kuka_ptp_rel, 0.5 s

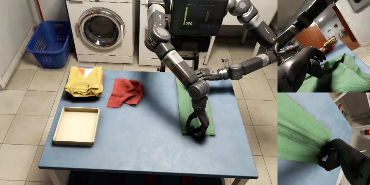R joints 93 4 -116 49 -79 54 143, 622 -44 33, 17 -48 -86, 25 86 -44, 28, tips 16 26 124, 21 69 125, 4 68 125, -13 67 122, -28 67 109. L joints 36 48 -64 117 116 -28 -65, 316 -4 52, 0 -65 -76, -10 76 -64, 28, tips 14 -25 124, 21 -68 125, 4 -68 125, -13 -67 122, -27 -69 109. Torso joints 287. Base. Camera 1345 -282 1034, -69 -1 -73, -4 100 2

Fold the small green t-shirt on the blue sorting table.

R: PTP_REL {A1 -1.44, A2 2.81, A3 4.05, A4 1.59, A5 3.07, A6 -3.52, A7 -2.04}
R: GRIP(24.8)
R: SET_index({index_x -0.2, index_y -1.0, index_z 0.1})
R: SET_middle({middle_x -0.4, middle_y -1.2, middle_z 0.1})
L: PTP_REL {A1 4.86, A2 4.12, A3 -2.99, A4 2.82, A5 -5.62, A6 -0.78, A7 8.21}
L: GRIP(25.2)
L: SET_middle({middle_x -0.1, middle_y 1.1, middle_z 0.0})
